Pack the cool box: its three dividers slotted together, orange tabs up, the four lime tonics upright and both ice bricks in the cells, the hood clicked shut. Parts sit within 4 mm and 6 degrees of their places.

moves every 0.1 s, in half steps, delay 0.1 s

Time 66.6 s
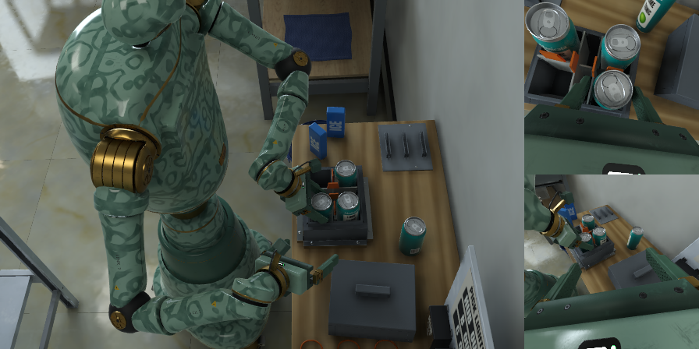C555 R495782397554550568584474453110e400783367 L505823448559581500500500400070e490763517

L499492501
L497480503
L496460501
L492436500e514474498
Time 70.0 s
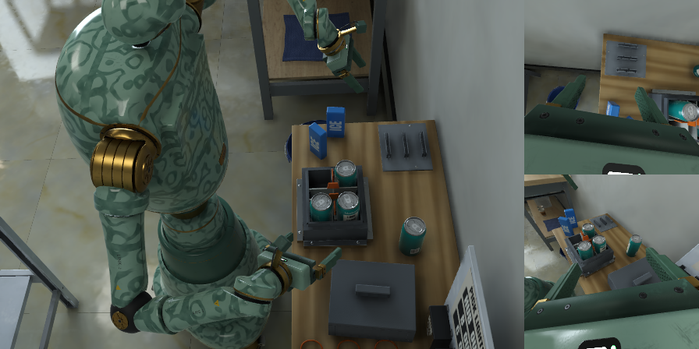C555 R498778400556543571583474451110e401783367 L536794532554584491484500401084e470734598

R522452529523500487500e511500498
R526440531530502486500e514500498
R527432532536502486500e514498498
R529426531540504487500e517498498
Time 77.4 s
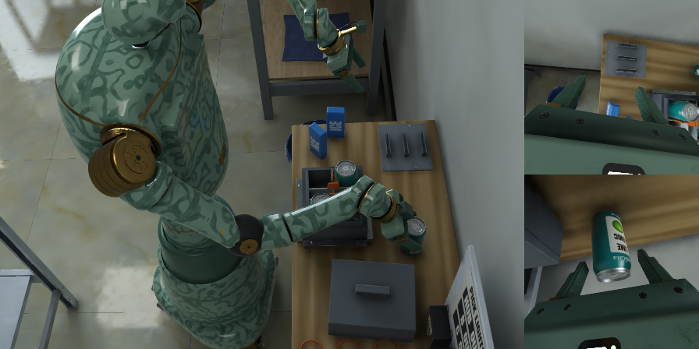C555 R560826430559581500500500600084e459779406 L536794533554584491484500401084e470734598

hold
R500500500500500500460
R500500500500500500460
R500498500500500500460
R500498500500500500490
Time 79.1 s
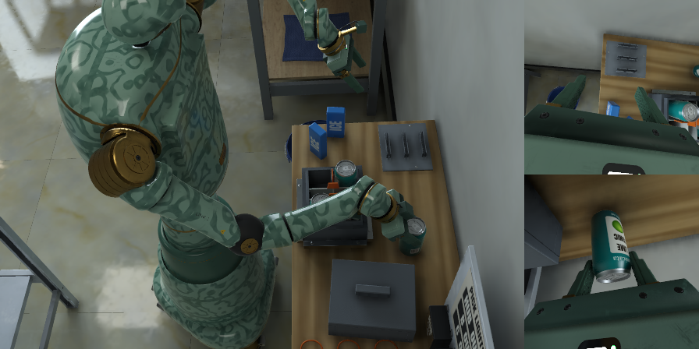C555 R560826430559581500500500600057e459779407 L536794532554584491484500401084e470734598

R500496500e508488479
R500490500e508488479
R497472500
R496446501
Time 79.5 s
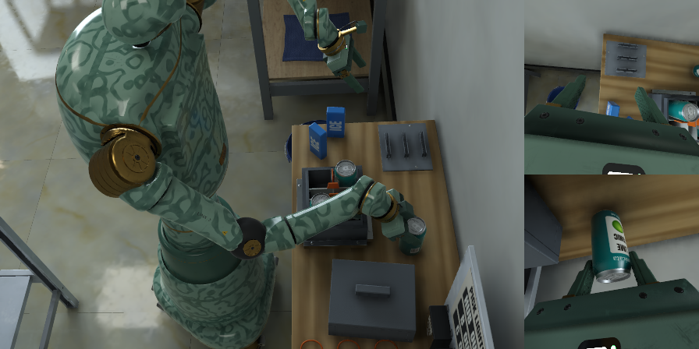C555 R560826430559581500500500600057e461777403 L536794532554584491484500401084e470734598

R490420510
R478404518
R464400528
R452406539
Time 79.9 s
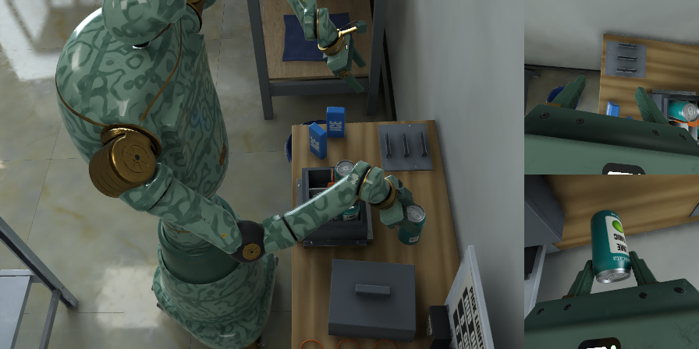C555 R557811432558581500500500600057e460776401 L536794532554584491484500401084e470734598

R440418547e492512521
R432430556e489516532
R426438561500502500500e486520546
R421450565
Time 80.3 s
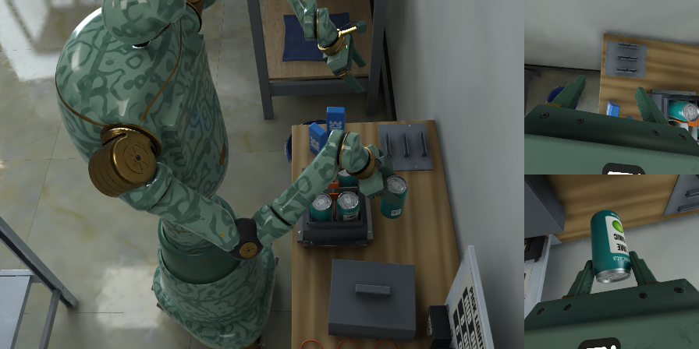C555 R545793441559581500500500600057e458779405 L536794532554584491484500401084e470734598

R417462566
R414478569
R413494570500502500500
R414506569
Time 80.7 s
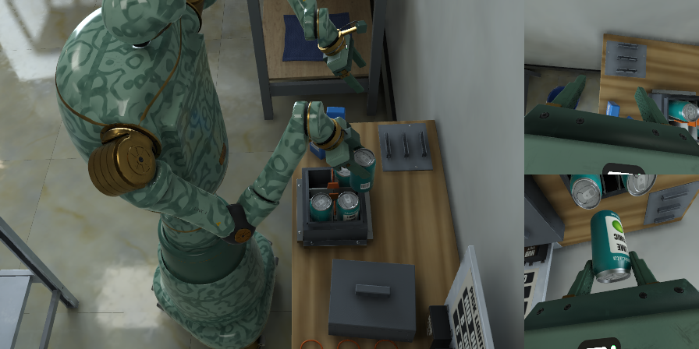C555 R525785457559581499501500600057e449787423 L536794533554584491484500401084e470734598

R414516566500502500500e452524539
R424520560e468516513
R443516545e483508502
R464510528e492504500
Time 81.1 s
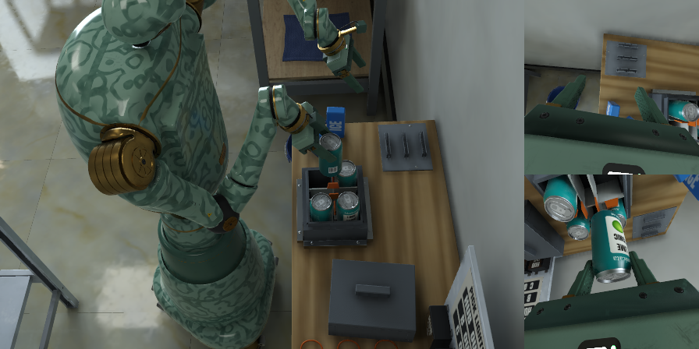C555 R509787470559580498502500600057e442790427 L536794533554584491484500401084e470734598

R481504512
R494500503
hold
hold
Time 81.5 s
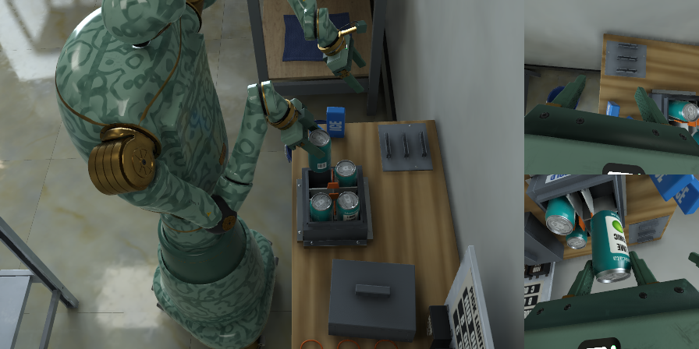C555 R505789473559581499502500600057e441791427 L536794533554584491484500401084e470734598

hold
R499508499
R499522499501500499500
R500538497
R500548497
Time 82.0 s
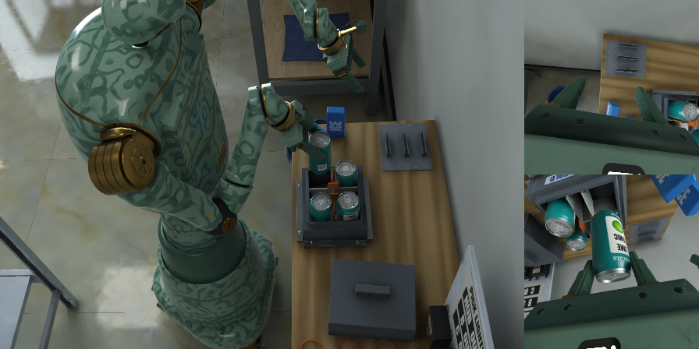C555 R505793473559581499502499600057e441791423 L536794533554584491484500401084e470734598

R499552499e507500458
R499554501
R499556499
R499556499500500500500
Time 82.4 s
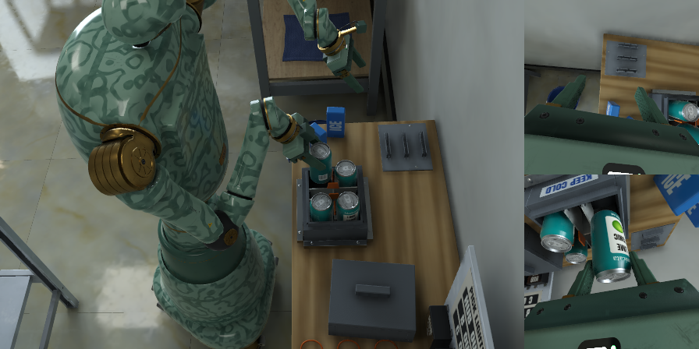C555 R505803473559580499502499600057e442791416 L536794533554584491484500401084e470734598

R497554500
R497554500e502496476
R499546499
R499534499
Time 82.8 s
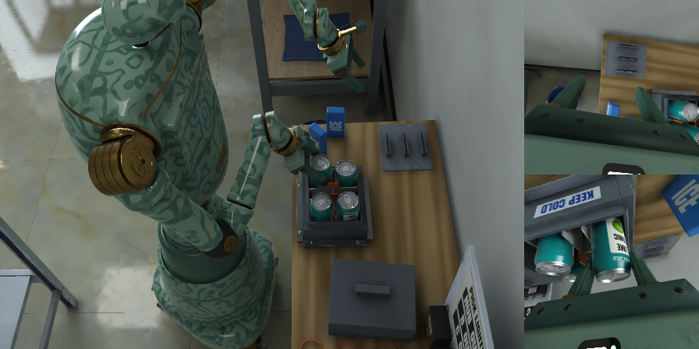C555 R505816473559580499502499600057e442791410 L536794533554584491484500401084e470734598

R497522500
R497516500
hold
hold
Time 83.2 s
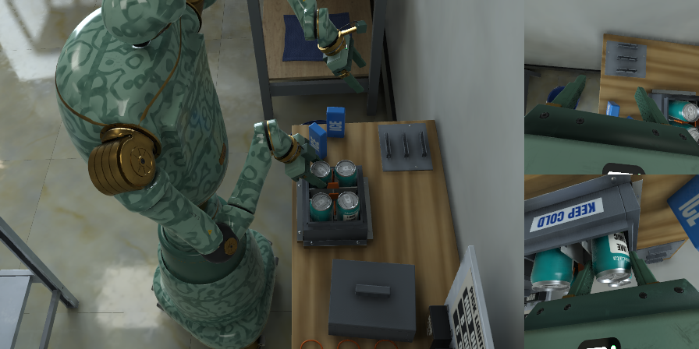C555 R505823473559581499502499600057e442791409 L536794533554584491484500401084e470734598

hold
hold
R500500500
hold
hold
R500498500
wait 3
R500500500500500500513 L502498514
R499498499 L505500531
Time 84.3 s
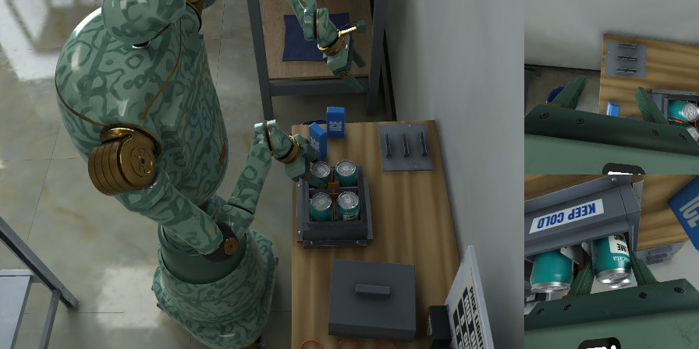C555 R505823473559581499502500600059e442791409 L536794534554584491484500401084e470733599

R497488500 L508500553
R496474501 L510500570
R493450501 L511500580
R491432503500498500500 L511498577
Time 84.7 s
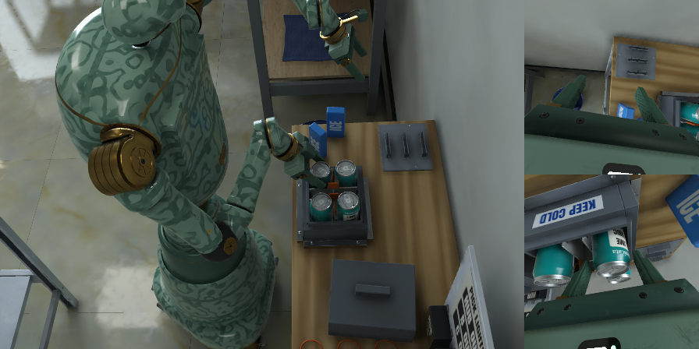C555 R504817473559581499502499600070e441792410 L538795548554584491484500401084e461731604

R492444518499490501500e509496522 L509498560
R494468538498478504500 L506498538501500501500
R494490558497464508500 L504500519
R492506573495454510504
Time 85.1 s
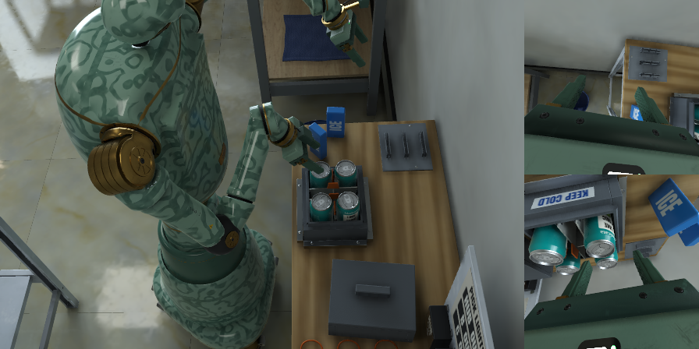C555 R503809479557582506490500600070e443791414 L540794557554584491484500401084e457729606

R491510582498450507500
R491510582500448506500
R490510577501450504500e541472511
R489510570503454503500e535474511 L500498500
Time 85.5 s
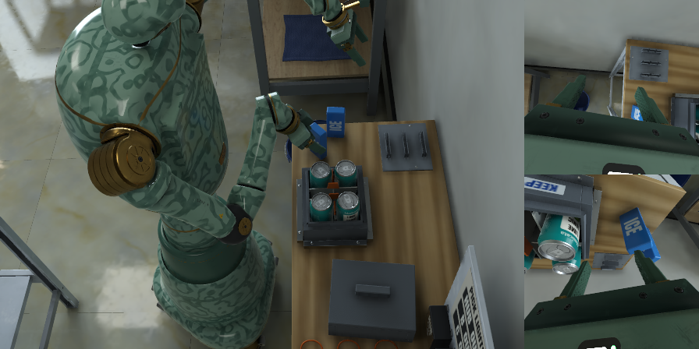C555 R501811496547585523454501589074e451786417 L540794557553584492484500401084e457729606

R492508554501464501500e524482511
R495504535503476500500e515488508
R495502518503488500500
hold
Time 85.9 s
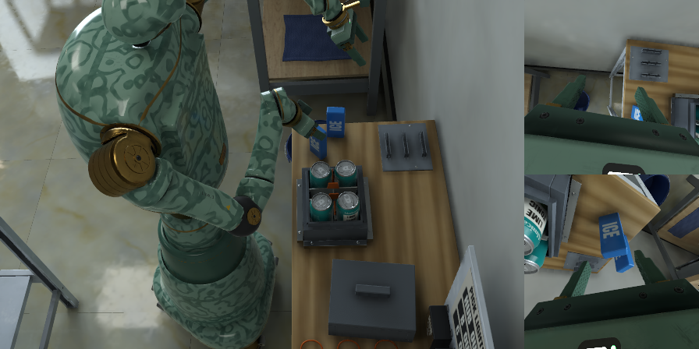C555 R499813507540585534435500576074e457782420 L540794557554584492484500401084e457729607

R500498500
hold
hold
hold
R505514506500502500500
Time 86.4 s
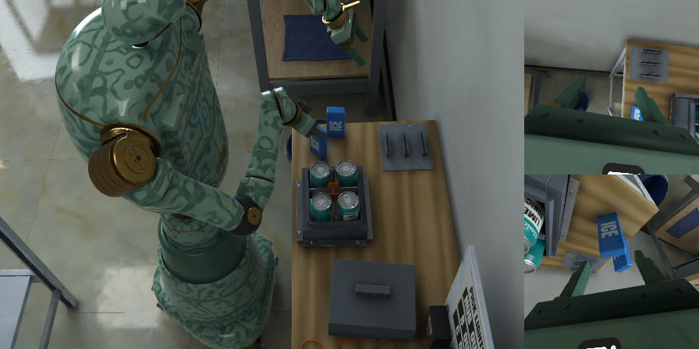C555 R499813507540585534435500576074e457782420 L540794557554584492484500401084e457729607

R511528515500506500500
R515536519
R516538518500504500500
R515532513
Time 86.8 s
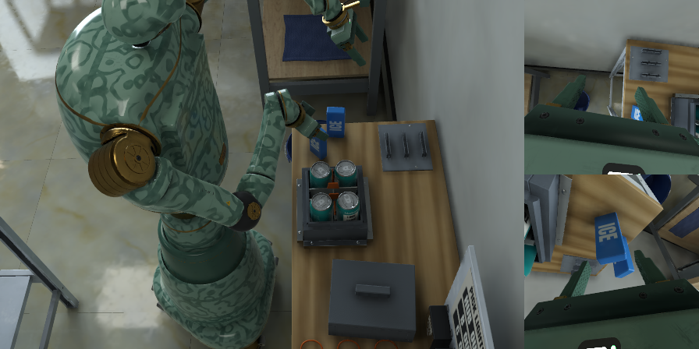C555 R503820510541585533437500578074e456781424 L540794557553584492484500401084e457729607

R511522509
R507512504
R501506501
hold
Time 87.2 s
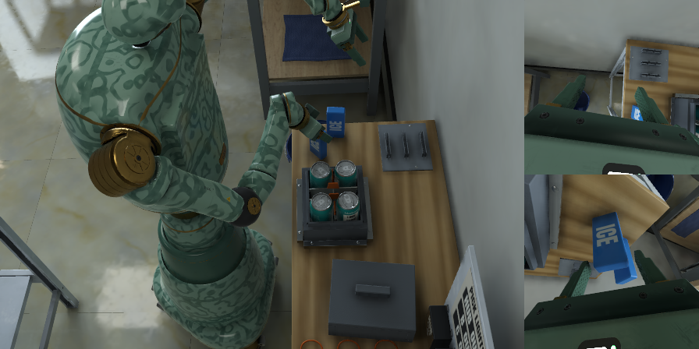C555 R504824512541585533437500578074e456781426 L540794557553584492484500401084e457729607

hold
R500500500500500500460
R500500500500500500460
R500498500500500500460
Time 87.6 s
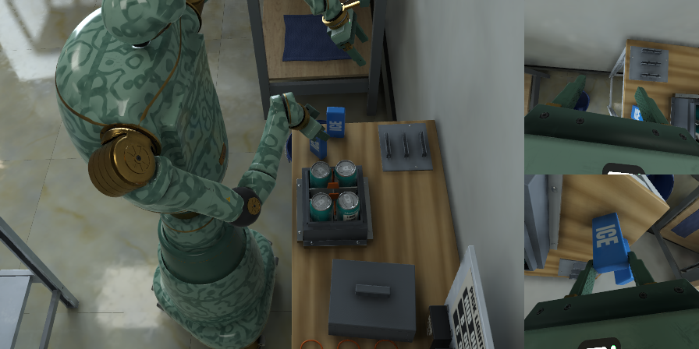C555 R504824512541585533437500578051e456781426 L540794557553584492484500401084e457729607

R499498499500500500490
R499498499500500500490
R500500500500500500490
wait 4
R499480499
R499458499
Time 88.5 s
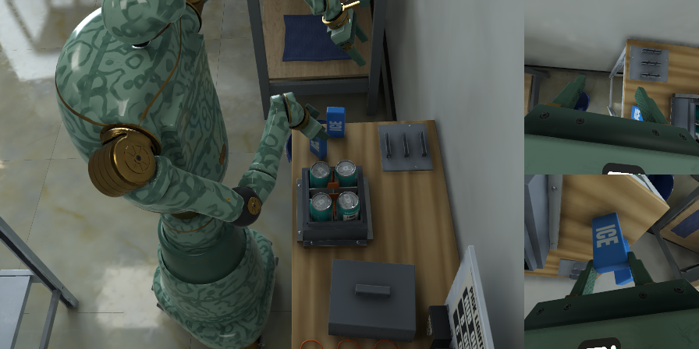C555 R504824512540585533437500578051e456781426 L540794557553584492484500401084e457729607

R500432500
R500410497500498500500e520480501
R498408477499488501500e526478481
R497414453497476503500
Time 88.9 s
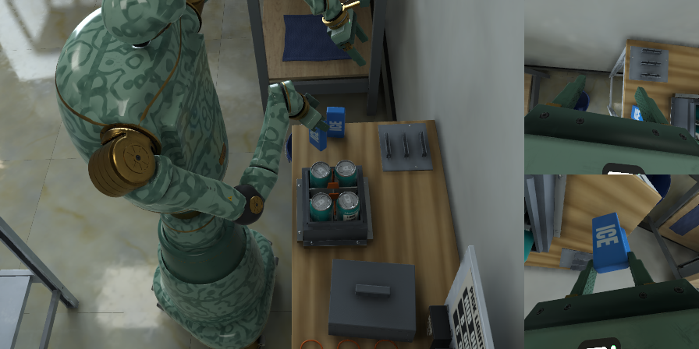C555 R504810511540585533437500578051e459779426 L540794557554584492484500401084e457729607

R500424432497466503500
R500432421496460501500
R499442414497456503500
R498452409499452501500
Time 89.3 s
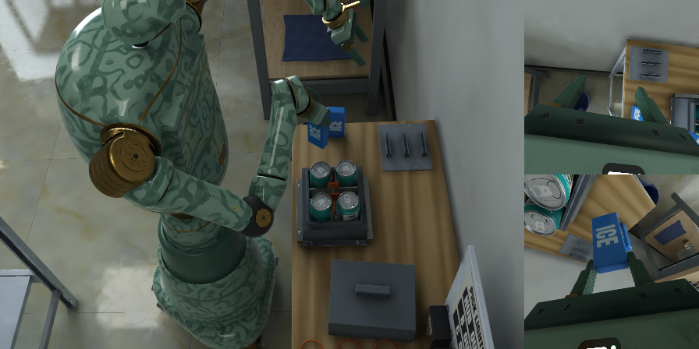C555 R504794498531587539421500561051e465774413 L540794557553584492484500401084e457729607

R496464405500452500500
R498478404501452501500
R498492407503452500500e476494427
R497500415504456499500
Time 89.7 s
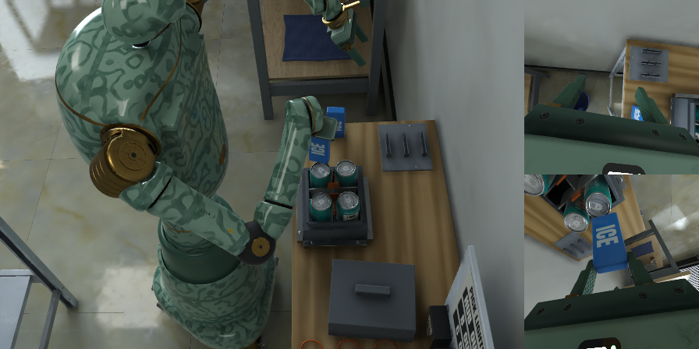C555 R504786475512587548403500525051e463769390 L540794557554584492484500401084e457729607

R498504433504466499500
R497502453504478499500
R498502477503488500500
R499500493
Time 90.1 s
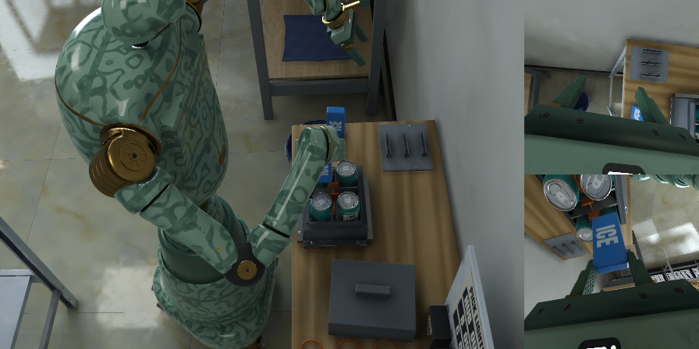C555 R503787463502585552400500504051e460769383 L540794557553584492484500401084e457729607

hold
hold
R500512500
R500526500499500501500
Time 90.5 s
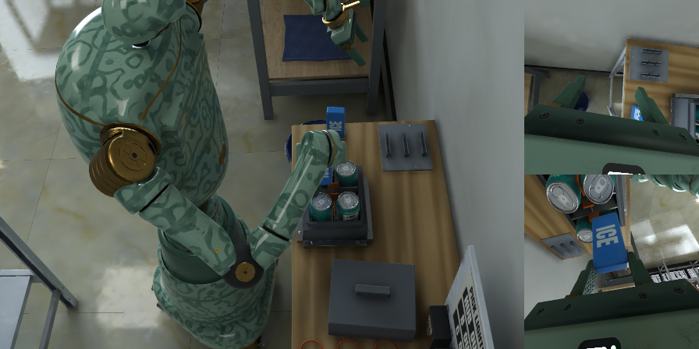C555 R503787462501585553400500502051e459768382 L540794557553584492484500401084e457729607

R499540501
R497552500
R499560499e473536515
R499560499
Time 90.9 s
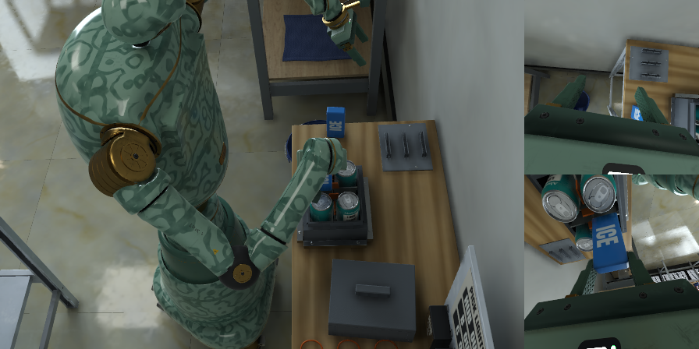C555 R503796462500585552400499502051e456773384 L540794557553584492484500401084e457729606

R497558500
R499556499
R499554499
R499550499
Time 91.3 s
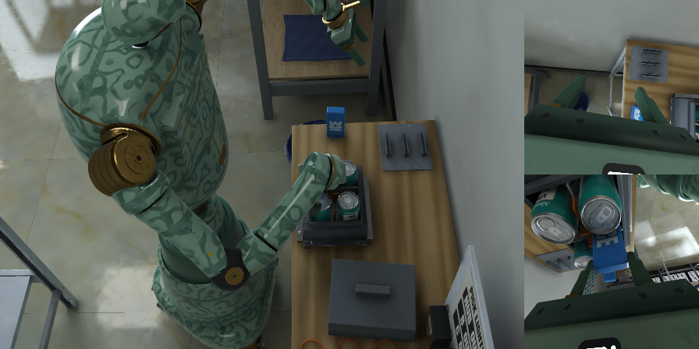C555 R503809462500585552400499501051e451779387 L540794557553584492484500401084e457729607

R497542500
R499534501
R500526500
R499516499
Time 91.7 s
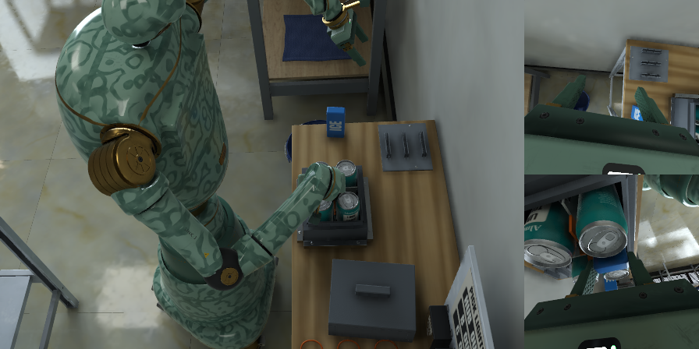C555 R503819462500585552400499502051e447783389 L540794557553584492484500401084e457729607

R499508499
hold
hold
hold
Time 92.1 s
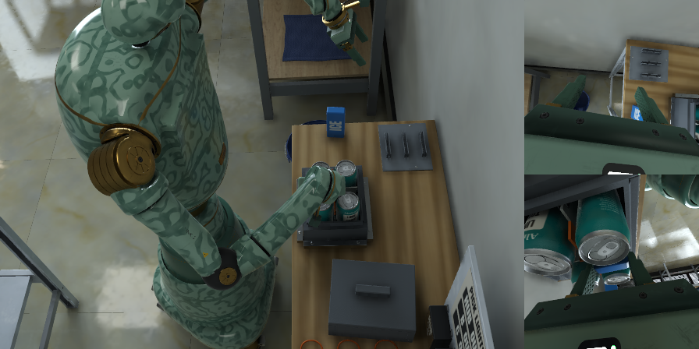C555 R503821462500585552400499502051e446783389 L540794557554584492484500401084e457729607

R500498500500500500500
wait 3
R499500499500500500510 L495504494501510501500
R499498499500500500505 L488510487504522504500
R499490499 L480518478505536509500
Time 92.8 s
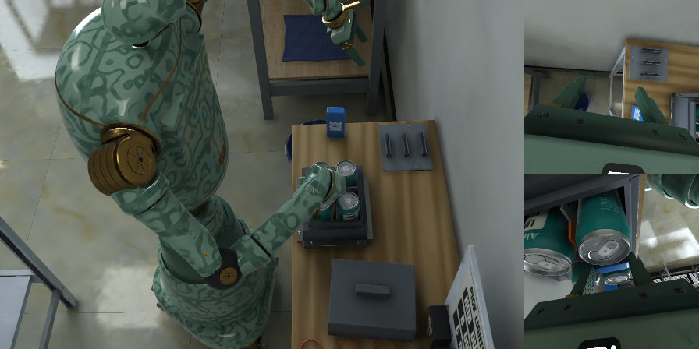C555 R503821462500585552400499502061e447783389 L540795557553584490481501402084e457729607

R500480497 L474522472507550513490
R500460494 L470524468507556513500
R498440489 L469526466505558509500
R486442467 L469526466503560509500
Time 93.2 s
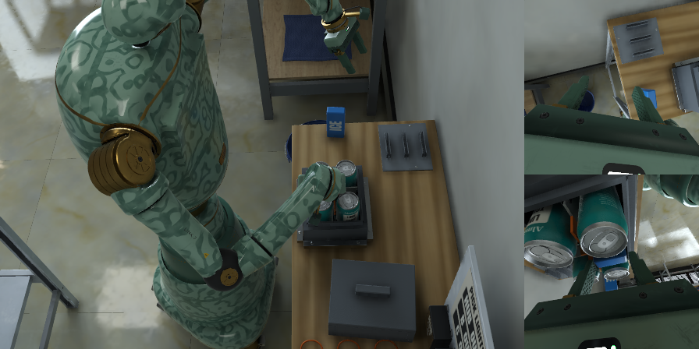C555 R503816462501585552400500502056e448782387 L534799551541589479449502414074e458730606

R474452442499500501500 L469524466501560507500
R463466422e464480432 L470524465498562504500
R457478409500500500528e447482426 L469524466494562503500
R454482404e436476423 L467524468493560501500
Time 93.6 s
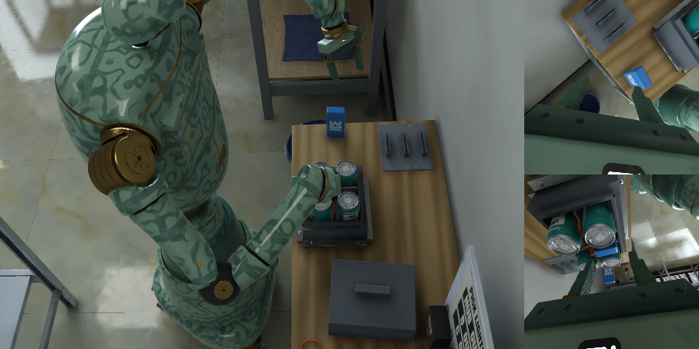C555 R497805448501586552400500502057e442776371 L527806543521591463413500450074e462733604

R454482401e435468424 L469522466492560500500
R455482402e432460430 L470520468489558497500
R454484404e430456434 L473520471486554497500
R455484405e430450439 L478516479489542497500
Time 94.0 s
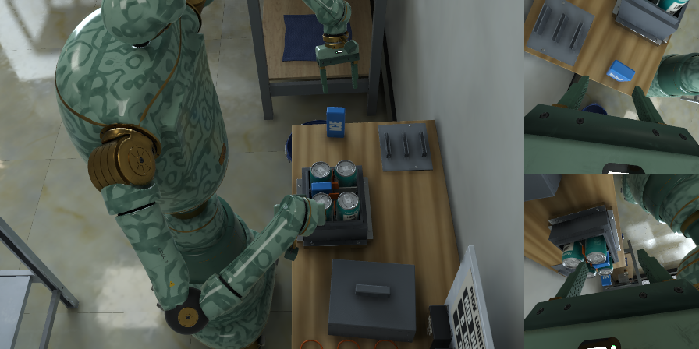C555 R489801429501586552400500503084e431770359 L521810536505588452401498487074e464735602

R459486412e434450450 L484512485492528497500
R468488431 L492504491496514498500
R478492453
R488496476
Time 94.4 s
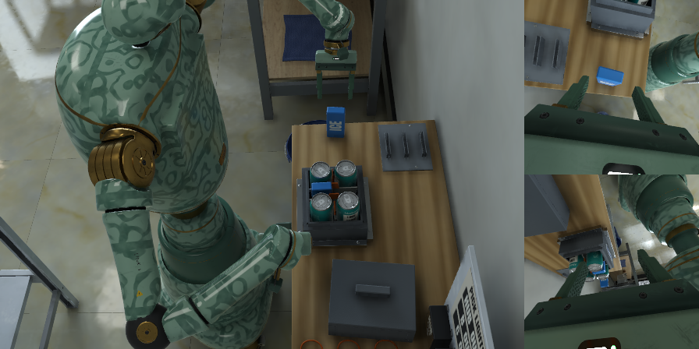C555 R480798411501586552400500502084e417760348 L518813533495585447401500510074e467738600

hold
hold
hold
L500510492500502500500
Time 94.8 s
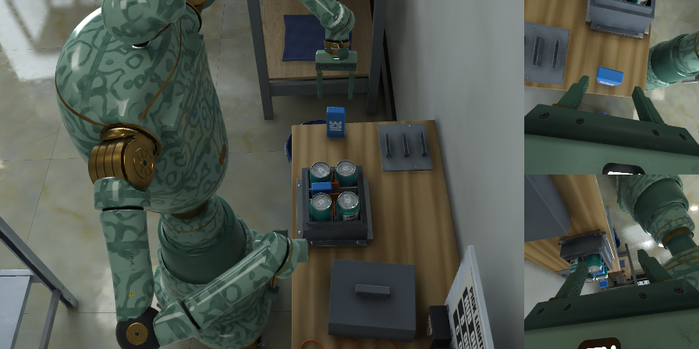C555 R479798408501586552400499502084e414757346 L518813533495585447401500510074e467738600

L502524482
L502534476500502500500
L501536475499502499500
L498532477
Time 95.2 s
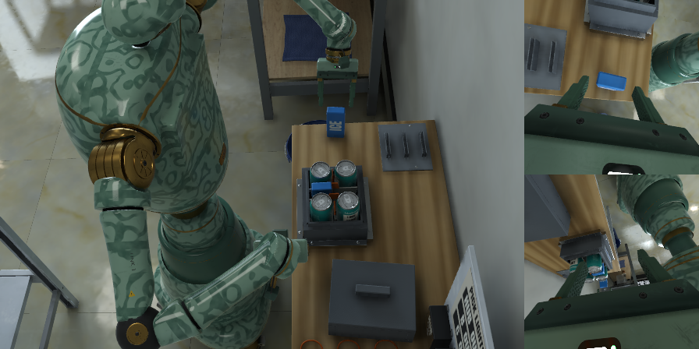C555 R479798408500586552400499502084e414757346 L518820528494584447401500512074e470742596

L498522486
L499512493
L500504497
hold
